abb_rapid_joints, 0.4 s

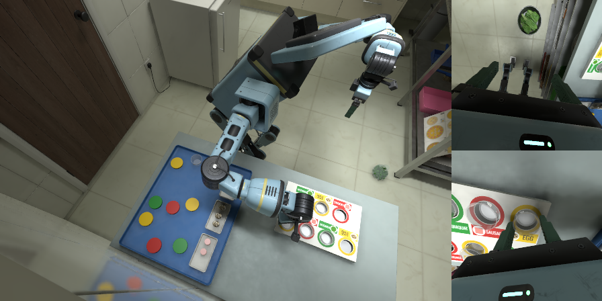R joints -51 90 80 105 89 -88 71, 409 -537 47, -1 0 -100, -84 -55 1, 52. L joints 146 9 -85 92 114 -98 85, 431 -23 254, 0 0 -100, 0 -100 0, 110. Torso joints 338. Base. Camera 314 -857 1009, -26 43 -86, 86 51 0
T_ROB_R: MoveAbsJ [-50.6,90.0,79.8,104.5,89.5,-87.9,71.3], vmax, fine, tool0;
T_ROB_R: g_MoveTo 51.6;
T_ROB_L: MoveAbsJ [145.6,9.3,-84.5,91.8,114.0,-98.0,85.4], vmax, fine, tool0;
T_ROB_L: g_MoveTo 110.0;
Set_torso [338.1];
Set_base [0.0,0.0,0.0];

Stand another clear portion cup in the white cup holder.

T_ROB_R: MoveAbsJ [-50.4,90.0,79.9,104.5,89.5,-88.1,71.3], vmax, fine, tool0;
T_ROB_R: g_MoveTo 63.6;
